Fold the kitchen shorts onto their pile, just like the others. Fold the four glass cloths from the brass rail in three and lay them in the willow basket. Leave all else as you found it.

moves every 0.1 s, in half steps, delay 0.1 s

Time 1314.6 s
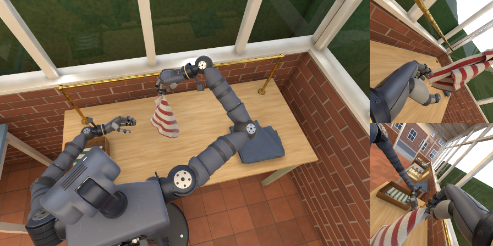C560 R481685395458591495410458489000t515538625i521550626m504549625r488547622l473549609e567687349 L437751387596500473473483405054t515488624i521418626m504418625r487418622l472416609e351746305

R504494500 L531508490488504481500
R504494502 L533508492488504481500
R504494502 L539508491488504483500
R504494500 L543506489488504483500
R504496500 L549506488488504481500
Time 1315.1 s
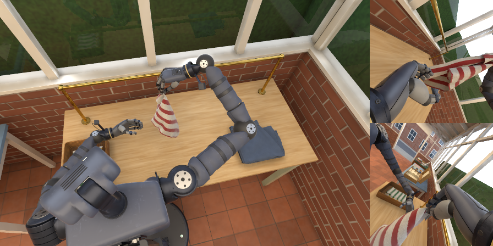C560 R482684395458591495410458489000t515538625i521550626m504549625r488547622l473549609e567687349 L447753384593478470465477409054t515488624i521418626m504418625r487418622l472416609e360753304

R504496500 L551506488488504481500e538522501
R502496500 L555506487488504481500e540520501
R502496500 L557506487486502484500
L553506488488502483500
R500498500 L547504490490502485500
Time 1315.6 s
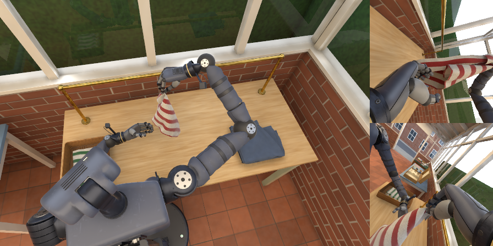C560 R483683395458591494410458489000t515538625i521550626m504549625r488547622l473549609e567687349 L460753381587461471459473413054t515488624i521418626m504418625r487418622l472416609e371759304

R500498500 L535504492493502489500
L524502495495502493500
L512500497
hold
hold
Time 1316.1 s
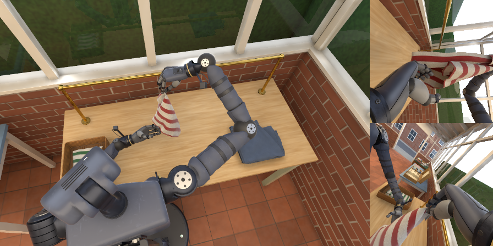C560 R483683395458591495410458489000t515538625i521550626m504549625r488547622l473549609e567687349 L467754380584453471455472415054t515488624i521418626m504418625r487418622l472416609e377761303

hold
hold
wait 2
L497496504500502500500t500495500i500504500m500504500r500504500l500504500
L495490509500504502500i500502500m500501500r500505500l500505500
L493480513500506502500t501488499i500506499m500503500
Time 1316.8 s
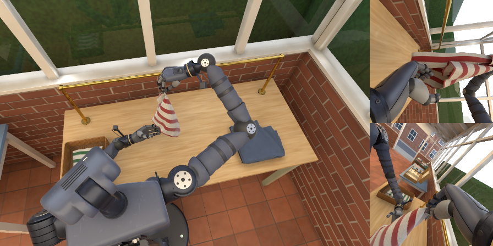C560 R483683395458591495410458489000t515538625i521550626m504549625r488547622l473549609e567687349 L466752381584454470454472416048t515484624i521421626m504420625r487421622l472420609e377760305

L492474515502510502500t500498500i500502500m500501500
L492470517502512504500t500491499i500506499m500504499
L494466517502512504500t499504500i501500500m500502500
L497464512502510504500
L499464506502510502500t500506501e489474526
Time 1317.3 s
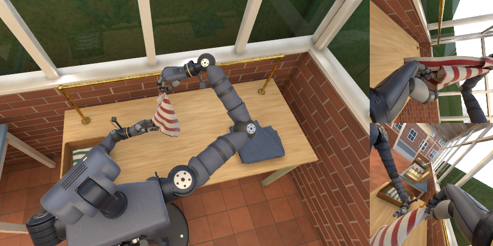C560 R483683395458591495410458489000t515538625i521550626m504549625r488547622l473549609e567687349 L465745384582457461447472420042t515481624i521424625m504423625r487422622l472421609e375754313

L504462503
L508464503
L514468500
L514472500
L512478501
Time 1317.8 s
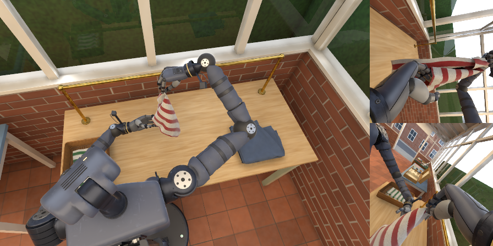C560 R483683395458591495410458489000t515538625i521550626m504549625r488547622l473549609e567687349 L467736385581457459445472421045t515483625i521424625m504423625r487422622l472421609e374750317

L510484501
hold
hold
hold
hold
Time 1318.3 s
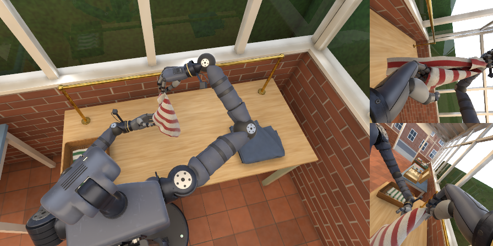C560 R483683395458591495410458489000t515538625i521550626m504549625r488547622l473549609e567687349 L469734385581457459445472421045t515483625i521424625m504423625r487422622l472421609e374750317

hold
hold
hold
hold
hold
hold
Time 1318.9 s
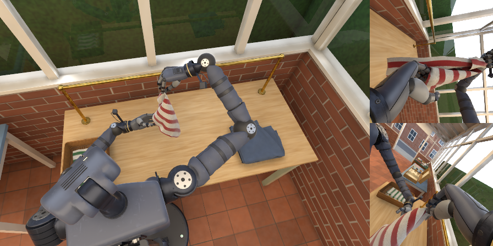C560 R483683395458591495410458489000t515538625i521550626m504549625r488547622l473549609e567687349 L469734385581457459445472421045t515483625i521424625m504423625r487422622l472421609e374750317

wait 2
L502498498t500494500i500504500m500505500r500505500l500505500
L502496498
L502496500t500494500i500504500m500505500r500505500l500505500
L502496500t500495500i500504500m500505500r500505500l500505500
Lt500495500i500504500m500505500r500505500l500505500
L502498498t500495500i500504500m500505500r500505500l500505500
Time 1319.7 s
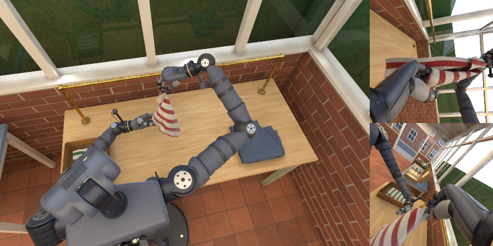C560 R483683395458591495410458489000t515538625i521550626m504549625r488547622l473549609e567687349 L469733385581457459445472421030t515475625i521430625m504431625r487430622l472429609e374749317

L502496498t500495500i500504500m500505500r500505500l500505500
Lt500495499i500504500m500505500r500505500l500505500
L500498500t500495500i500504500m500505500r500505500l500506500
Lt500496500i500504500m500505500r500505500l501506500
Lt500497500i500504500m500505500r500505500l501506500
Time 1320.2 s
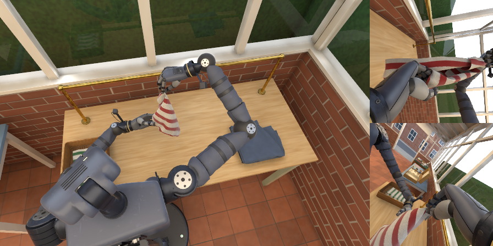C560 R483683395458591495410458489000t515538625i521550626m504549625r488547622l473549609e567687349 L469733385581457459445472421017t515469624i521435625m504438625r487437622l472436609e374749318

Lt500495500i500504500m500505500r500506500l500506500
Li500504500m500505500r500506500l500505500
Lt499495500i500504500m500505500r500506500l500505500
Lt499495500i500504500m500505500r500506500l500506500
Lt500495500i500504500m500505500r500506500l500506500
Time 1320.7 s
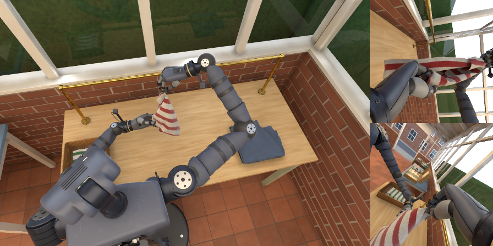C560 R483683395458591495410458489000t515538625i521550626m504549625r488547622l473549609e567687349 L469733385581457459445472421004t515463625i521441625m504446625r487446622l472445609e374749318

Lt500495500i500505500m500505500r500506500l500505500
Lt500494500i500505500m500505500
Li500505500m500505499
Lt500493499i499506499m500504499
Lt500497499i499507499
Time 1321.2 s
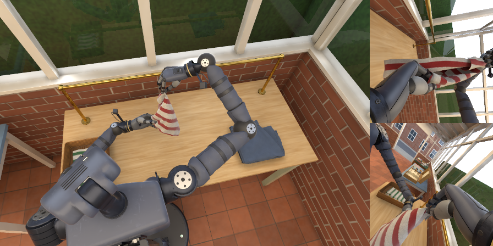C560 R483683395458591495410458489000t515538625i521550626m504549625r488547622l473549609e567687349 L469733385581457459445472421000t515460626i522446626m504450627r487453622l472451610e374749318

Lt500491497m500504498
Lt501481494i499511496m501506497
Lt502472490i499514495m501508496
Lt503469488i498515494
Lm501509495
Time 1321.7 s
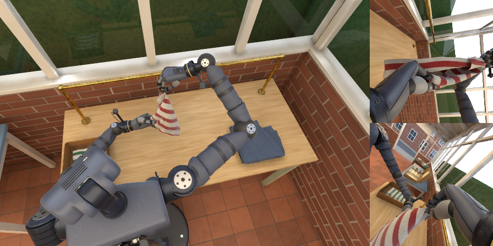C560 R483683395458591495410458489000t515538625i521550626m504549625r488547622l473549609e567687349 L469733385581457459445472421000t514459626i522449626m504451626r487453622l472451609e374749318

hold
hold
Li503516494
Lt506469488
hold
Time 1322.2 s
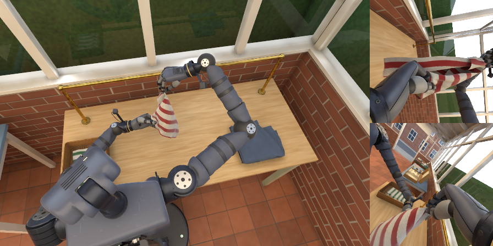C560 R483683395458591495410458489000t515538625i521550626m504549625r488547622l473549609e567687349 L469733385581457459445472421000t515460626i522448626m504451626r487453622l472451609e374749318

hold
hold
Li494513494
hold
Li496514494
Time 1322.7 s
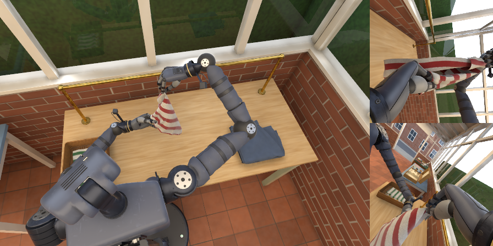C560 R483683395458591495410458489000t515538625i521550626m504549625r488547622l473549609e567687349 L469733385581457459445472421000t512458626i519448626m504451626r487453622l472451609e374749318

hold
Li500517493
hold
hold
hold
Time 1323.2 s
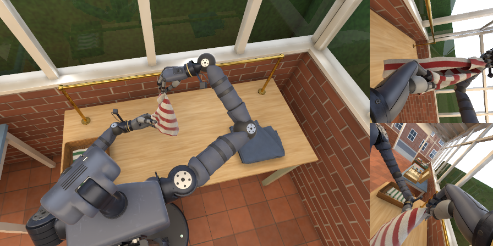C560 R483683395458591495410458489000t515538625i521550626m504549625r488547622l473549609e567687349 L469733385581457459445472421000t515458626i525449626m504451627r487453622l472451609e374749318

hold
hold
hold
hold
hold
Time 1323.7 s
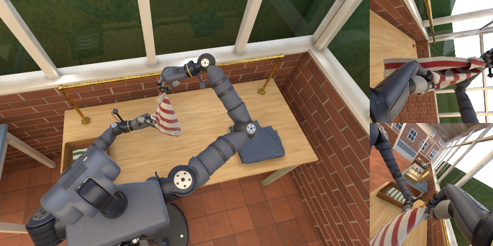C560 R483683395458591495410458489000t515538625i521550626m504549625r488547622l473549609e567687349 L469733385581457459445472421000t515458626i525449626m504451627r487453622l472451609e374749318

hold
hold
hold
hold
hold
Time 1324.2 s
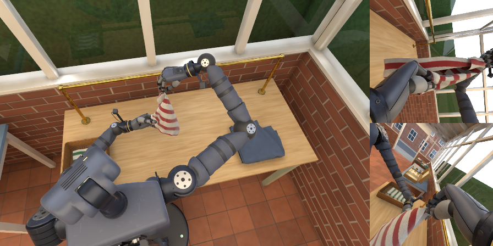C560 R483683395458591495410458489000t515538625i521550626m504549625r488547622l473549609e567687349 L469733385581457459445472421000t515458626i525449626m504451627r487453622l472451609e374749318

hold
hold
hold
hold
hold
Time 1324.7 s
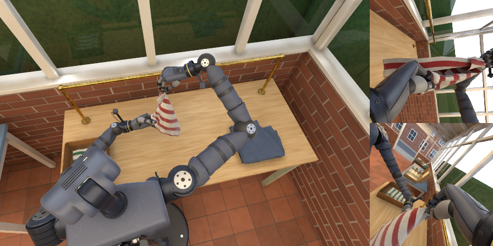C560 R483683395458591495410458489000t515538625i521550626m504549625r488547622l473549609e567687349 L469733385581457459445472421000t515458626i525449626m504451627r487453622l472451609e374749318

hold
hold
hold
hold
hold
R500500502500502500500 L496498500502500502500
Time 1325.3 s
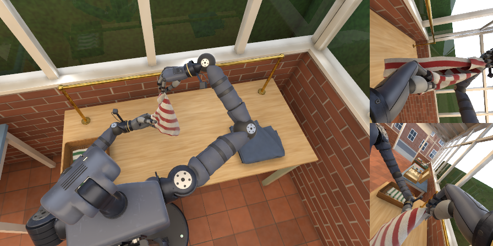C560 R483683395458591495410458489000t515538625i521550626m504549625r488547622l473549609e567687349 L469733385581457459445472421000t515458626i525449626m504451627r487453622l472451609e374749318

R498502504500504500500 L493498505506500503500
R497504506500508500500 L489496507511502507500
R497506508500512502500 L485496510515502508500
R497508510500516502500 L479496513517502510500
R495508511500518502500 L477492513520504512500
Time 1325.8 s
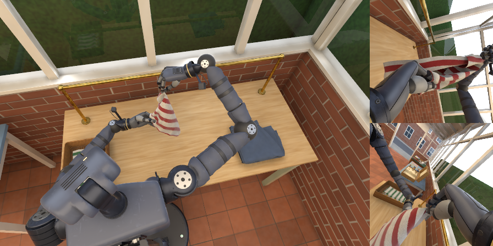C560 R482684397457590498410457497000t515538625i521550626m504549625r488547622l473549609e568687348 L466732387582467454446478419000t515458626i525449626m504451627r487453622l472451609e373746320

R495508511500518502500 L477492513520504512500
R495510513500518502500 L475492513520502512500
R495510513500518502500 L477494513520502512500e488472518
R495508511500518502500 L477492513522504512500
R495508511498518502500 L479494513521504510500
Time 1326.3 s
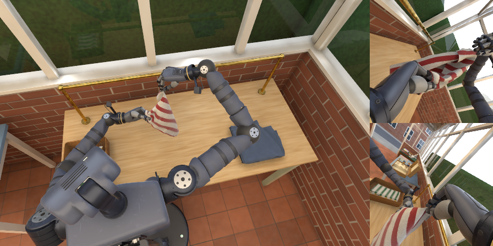C560 R481687401456589506411455512000t515538625i521550626m504549625r488547622l473549609e571688345 L460731390583485447445487417000t515458626i525449626m504451627r487453622l472451609e370739325

R495508511498518502500 L479494511521502510500
R495508511500518500500 L481492510520502512500
R497508510500518500500 L479492511520504512500
R497508508500518502500 L481492510520504512500
R497508510500518502500 L481492510520500512500
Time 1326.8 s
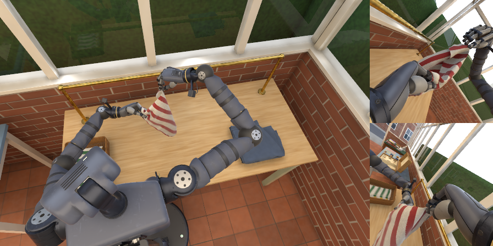C560 R480689404456589512415455526000t515538625i521550626m504549626r488547622l473549609e572689342 L455730393582502443444496418000t515458626i525449626m504451627r487453622l472451609e369733328

R495506509500516502500 L481492510516494514500
R495506509500514502500 L481492508512490517500
R495506509500512502500 L483492506512488517500
R497506508500512502500 L483494506512488517500
R497508508500514500500 L483494506510488517500
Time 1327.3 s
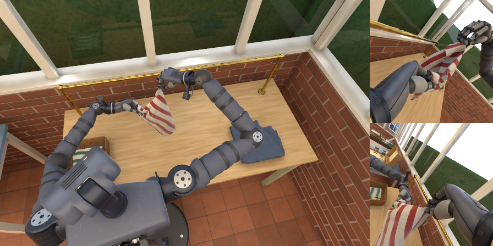C560 R479691407456588518420453538000t515538625i521550626m504549626r488547622l473549609e573689341 L450729396585523452451500413000t515458626i525449626m504451627r487453622l472451609e361729327

R497508508500514500500 L485492506510488517500e463472494
R497508508500514502500e503494496 L485492506510488517500e465470494
R497506506500512502500 L485492506510486517500e469472494
R497506506500512500500 L485492506512486517500e471472493
R497508506500514500500 L484494504512488517500e471470495
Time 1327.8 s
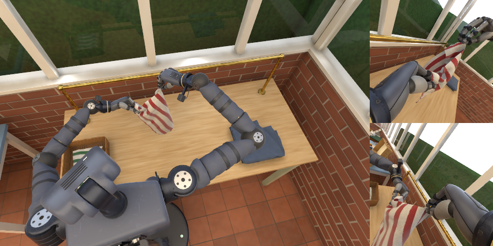C560 R478693409458588523425452546000t515538625i521551626m504549626r488547622l473549609e574688340 L446728398585539464460501408000t515458626i525449626m504451626r487453622l472451609e353721326

R495506509500514502500 L485492506510488517500
R497506508500514502500 L487494506510488517500
R497508506500512500500 L487492506512488517500
R497508506500512500500 L487492506510488517500
R495506507500514502500 L487492506510488517500
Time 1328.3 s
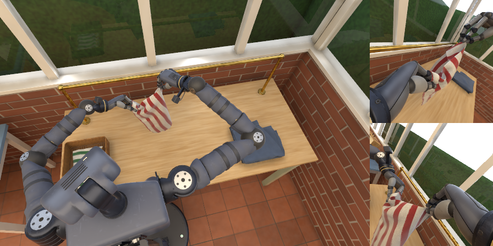C560 R478695412461588528433452556000t515538625i521551626m504549626r488547622l473549609e574688340 L442727400580556479471506404000t515458626i525449626m504451626r487453622l472451609e346712325

R495506509500514502500 L487494506512488517500
R497508508500512502500 L487494506512488517500
R497510508500512500500 L487492506510486517500
R495510509500514500500 L487492506510486515500
R495508509500514502500 L487494506510484513500
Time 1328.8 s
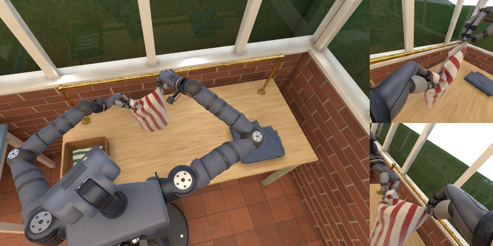C560 R477697414463587532440451563000t515538625i521551626m504549626r488547622l473549609e573689341 L438726403573568494481511403000t515457626i525449626m504451626r487453622l472451609e342702324

R495508509500514502500 L485496506509482511500
R495508507500516502500 L485494506509482511500e491470495
R495508507498516500500 L487494506507482511500
R495508509500514500500 L489494507507480511500
R493510509500514502500 L487494508509480511500
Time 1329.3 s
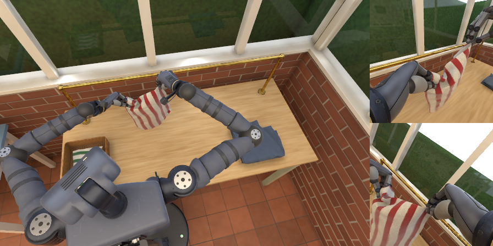C560 R475700417467587537451451572000t515539625i521551626m504549626r488547622l473549609e572689343 L434724405564576513497519402000t515457626i525449626m504451626r487453622l472451609e340696323

R493510509500514502500 L487494508509480509500
R493508509500516500500 L487494508509480509500
R493508509500516500500 L489494507509480511500
R493510509500514502500 L489492507509482511500
R493510509500514502500 L489494507509482511500
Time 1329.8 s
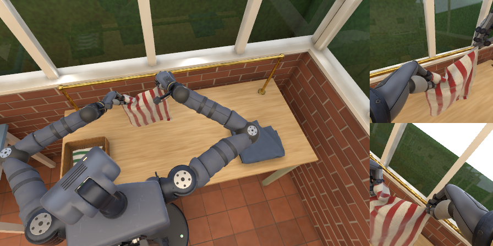C560 R474702420471587541461451577000t515539625i521551626m504549626r488547622l473549609e569689347 L430723408554579529511527404000t515457626i525449626m504451626r487453622l472451609e341698324

R493510509500514500500 L489494507509480511500
R491510509500516502500 L487494508509480509500
R491510509500516502500 L487492508509480509500
R491508509500514500500e484492518 L489494509507482511500
R491508507500512500500e484494518 L491494509507484509500
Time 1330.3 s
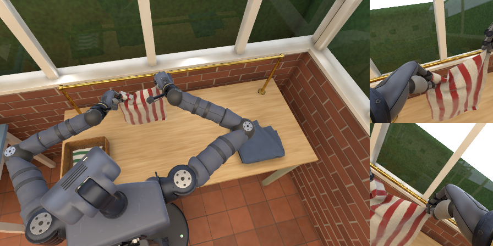C560 R472705422476586544472450582000t515539625i521551626m504549626r488547622l473549609e565689352 L426721411541580544525536410000t515457626i525449626m504451626r487453622l472451609e344699326

R495508507500512502500 L491496507507484507500i495514494
R497508504500510502500 L492498503505488507500
R497504504500506500500 L496498502505492505500
hold
L498500500
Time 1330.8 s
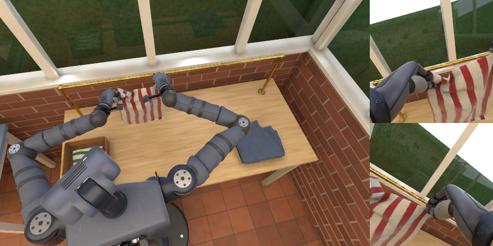C560 R471707424479586546480450584000t515539625i521551626m504549626r488547622l473549609e562689355 L424720413530580552532543416000t515457626i526450626m504451626r487453622l472451609e346699328

hold
hold
hold
hold
hold
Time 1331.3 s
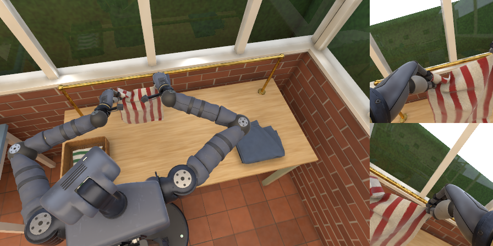C560 R471707424479586546480450584000t515539625i521551626m504549626r488547622l473549609e562689355 L424720413530580552532543415000t515457626i526450626m504451626r487453622l472451609e346699328

hold
hold
hold
hold
hold
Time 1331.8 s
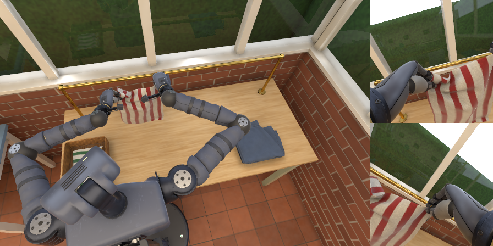C560 R471707424479586546480450584000t515539625i521551626m504549626r488547622l473549609e562689355 L424720413530580552532543415000t515457626i526450626m504451626r487453622l472451609e346699328

hold
hold
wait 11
R496504517 L496504519e507496505
R492508537 L492508537502498500500e511496509
R489516556 L488516554
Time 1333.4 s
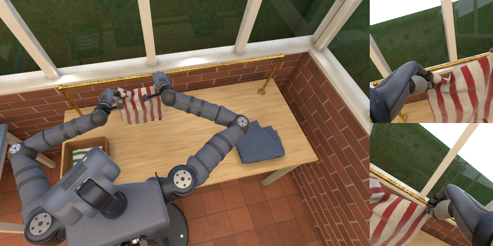C560 R470708429479586546479450584000t515539625i521551626m504549626r488547622l473549609e561689357 L423721418530579553533543416000t515457626i526450626m504451626r487453622l472451609e347699328

R487526560 L485526558502498502500
R493538541498500500500 L489538540
R499544510496500498500 L497546508500500500500
R507554471494500499500 L505554471496502498500e491528489
R513560444492500499500e524510479 L508560447494504499500e482526482
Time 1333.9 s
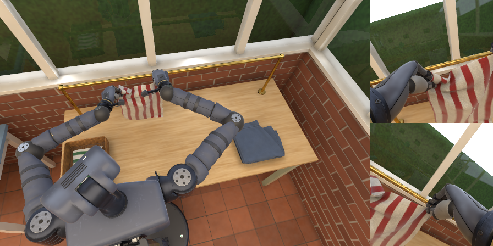C560 R469718434479588543479453586000t515539625i521551626m504549626r488547622l473549609e558693359 L422732423530580552532542415000t515457626i526450626m504451626r487453622l472451609e349705329

R516562434490500497500 L511562438492506499500
R515558438490502497500 L511560442490508499500
R513560440490504497500 L512556446490508497500
R513558440490504497500 L510554446490508497500e483520480
R513556438487502495500 L509552444490510499500
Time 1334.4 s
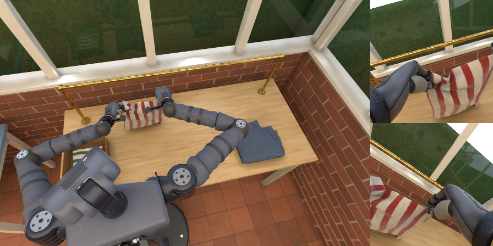C560 R473736415482592534480463591000t515539625i521551626m504549626r488547622l473549609e564696353 L425749405535584542526534410000t515457626i526450626m504451626r487453622l472451609e345712323

R514554436487502495500 L511550442490510499500
R514556436490504497500 L511550442490510499500
R515556438490504497500 L510550446490508499500
R513558440488504497500 L510552448490508499500e490516483
R513558440488502497500 L510554448488510499500
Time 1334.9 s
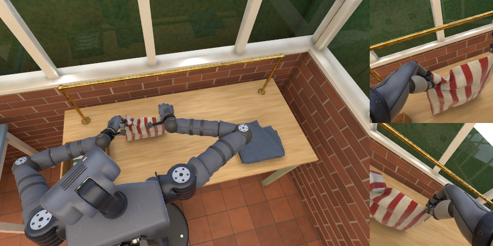C560 R477750400485595526482472594000t515539625i521551626m504549626r488547622l473549609e567700349 L428762391538587532520526406000t515457626i526450626m504451626r487453622l472451609e341718318

R513558442488504497500 L510552450488510499500
R513560442488504497500 L510554450490510499500
R513560442488504497500 L510554450490510499500
R513562442488504497500e502512496 L510556450488510499500e496516486
R511562444488504497500e498514498 L510556450488510501500e497514490
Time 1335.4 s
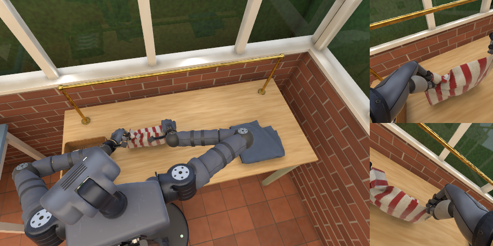C560 R481768382488598515485484598000t515539625i521551626m504549626r488547622l473549609e569703346 L431778376541589518510515402000t515457626i526450626m504451626r487453622l472451609e340724313

R511562444490504497500e498518498 L510554452490510501500e496520486
R511564444488504497500 L509552455490510499500e498520484
R512562446488504497500 L509552455490510499500e498516486
R512564448488504497500 L509552457490510499500
R512566448488504497500 L509552459488510499500
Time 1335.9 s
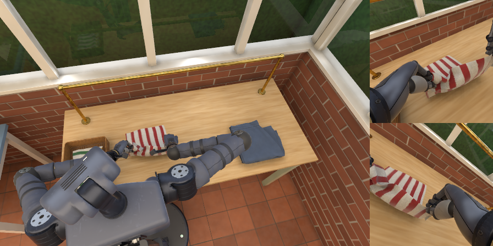C560 R484783369491599505488493599000t515539625i521551626m504549626r488547622l473549609e567709346 L433791365542590507502507400000t515457625i526450626m504451626r487453622l472451609e340729310

R512566448484502498500 L508548463484512500500
R512566452482502498500 L508544465482514500500
R511562458480502498500 L507538471482514502500
R508554465482502498500 L505534475484512502500e506486519
R505540473486502500500 L502524482488508499500
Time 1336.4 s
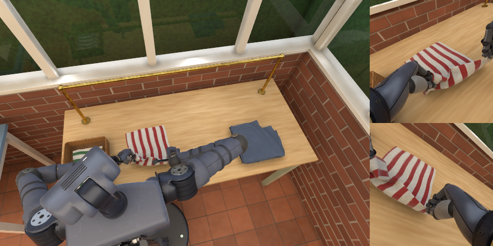C560 R487801355492599488491511599000t515539625i521551626m504549626r488547622l473549609e566716346 L435803355541590487490490401000t515457625i526450626m504451627r487453622l472451609e341729311

R504528481490502499500 L501516488492506501500
R503514490 L501508494
L500502498498500500500
L500500500
hold
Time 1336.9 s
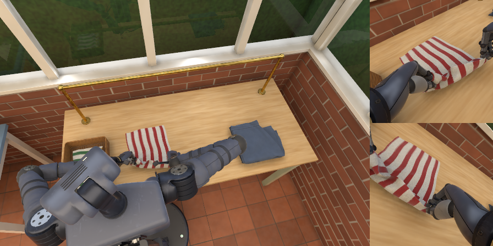C560 R487804354492599485491514599000t515539625i521551626m504549626r488547622l473549609e565717346 L435805353541590484488487402000t515457625i526450626m504450627r487453622l472451609e342728313

hold
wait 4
R500504500 L500504496
R500508500t502518493i499490496m500499498r499505501l498505501 L499508494t502481492i495509496m500503497r500495500l499496501
R500510498t501499498i500507500m500512500r499517501l497516502e493502507 L499510492t500503498i496494500m499488500r499486501l497486501
R500508498t500482500i500523501m500522501r499526500l498523501 L499508492t500521499i497480500m500479499r499478500l499476500
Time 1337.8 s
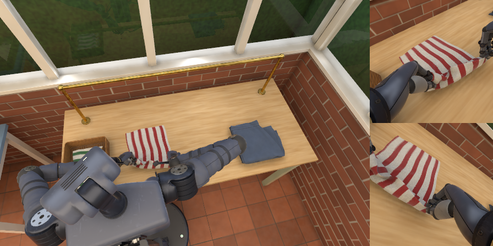C560 R487805353492599485491514599000t515540624i522553626m504552625r487553622l471554610e565718346 L435806352541590484488487402000t514456625i524447626m504447626r487448622l471446610e342729312

R498508500t500478500i499521500m501519500r500520500l501523499 L499508492t502522500i499477500m500477499r500478500l501476499
R500510498i499516499m500514500r501509499l502513498 L499510492t501525500i498480499r501486499l503489499
R500510500i500507499m500508500r501506499l502507498 L499510492t500512499i499491499r501492499l502493499
R500508500t500498500m500504500 L499508492t499505500
R502504500 L495504495r500498500
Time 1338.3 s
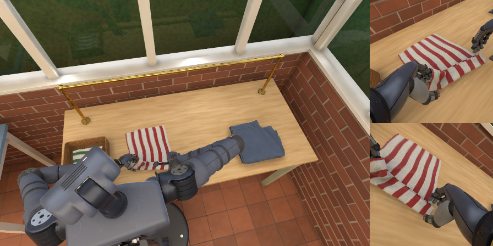C560 R487808354492599485491514599042t515518624i521575626m504575626r488575621l472577609e564719347 L435808350541590484488487402043t515482624i521424625m504424625r487425621l473423609e341731310

R504500502l500501500 L492502497l500499500
R506496501 L488498497
R508492501 L483494496
R508486501 L483490496502498502500
R508480503 L483484496503496506500
